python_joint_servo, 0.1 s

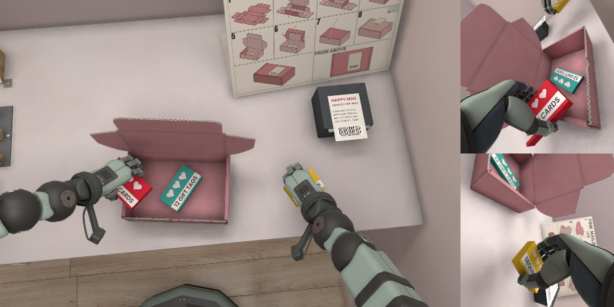R joints 139 28 14 112 5 7 -71, 547 -209 913, 25 -23 -94, 69 73 0, 48, tips 13 7 105, 18 67 105, 3 67 105, -11 67 102. L joints 133 44 36 120 27 6 -55, 487 167 910, 0 0 -100, -83 56 0, 60, tips 14 -5 105, 18 -77 105, 3 -77 105, -11 -77 102. Torso joints 686. Base. Camera 362 -78 1785, 26 4 -97, 17 -98 1
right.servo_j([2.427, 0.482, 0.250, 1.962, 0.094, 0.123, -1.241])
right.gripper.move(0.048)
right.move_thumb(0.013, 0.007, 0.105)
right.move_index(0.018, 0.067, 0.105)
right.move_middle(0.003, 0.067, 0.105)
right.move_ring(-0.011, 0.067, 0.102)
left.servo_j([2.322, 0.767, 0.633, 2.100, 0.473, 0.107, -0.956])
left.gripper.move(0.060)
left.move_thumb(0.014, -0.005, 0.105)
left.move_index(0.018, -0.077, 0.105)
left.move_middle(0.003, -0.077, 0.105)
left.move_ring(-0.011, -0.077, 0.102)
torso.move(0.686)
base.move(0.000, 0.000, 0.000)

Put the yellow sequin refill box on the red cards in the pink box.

right.servo_j([2.426, 0.482, 0.251, 1.962, 0.094, 0.123, -1.240])
right.gripper.move(0.033)
right.move_thumb(0.013, 0.018, 0.104)
right.move_index(0.017, 0.059, 0.104)
right.move_middle(0.003, 0.064, 0.105)
right.move_ring(-0.011, 0.065, 0.102)
left.servo_j([2.252, 0.646, 0.689, 2.017, 0.402, 0.026, -1.022])
left.gripper.move(0.045)
left.move_thumb(0.013, -0.017, 0.104)
left.move_index(0.019, -0.070, 0.106)
left.move_middle(0.003, -0.074, 0.105)
left.move_ring(-0.010, -0.076, 0.102)
